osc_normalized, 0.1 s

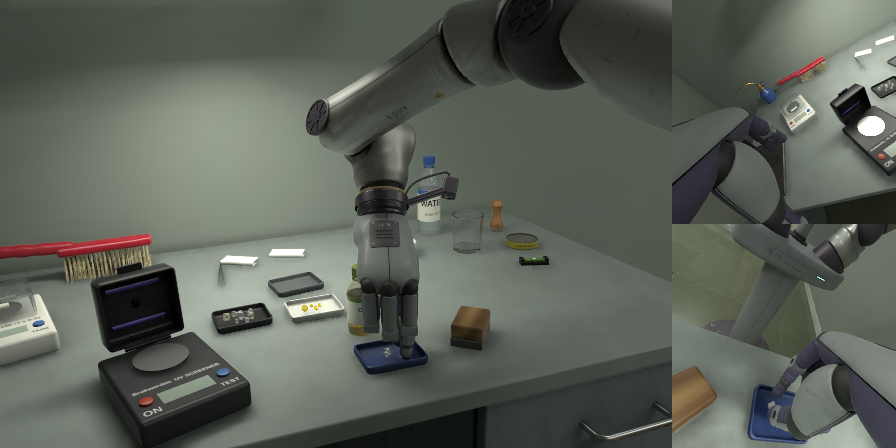R 538 -204 25, 2 -2 -100, -79 61 -3, 0, tips 17 38 137, 24 64 138, 5 37 98, -11 31 88. L 544 223 254, 0 0 -100, -100 0 0, 106, tips 17 12 136, 28 -115 137, 6 -116 138, -18 -116 134. Camera 61 188 359, 80 -52 -29, -56 -83 -4

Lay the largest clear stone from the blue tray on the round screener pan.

[0.001, 0.000, -0.011, 0.000, 0.000, 0.000, 1.00, 0.000, 0.000, 0.000, 0.000, 0.000, 0.000, 0.000, 0.000, 0.000, 0.000, 0.000, 0.000, 0.000, 0.000, 0.000, 0.000, 0.000, 0.000, -1.00, 0.000, 0.000, 0.000, 0.000, 0.000, 0.000, 0.000, 0.000, 0.000, 0.000, 0.000, 0.000]
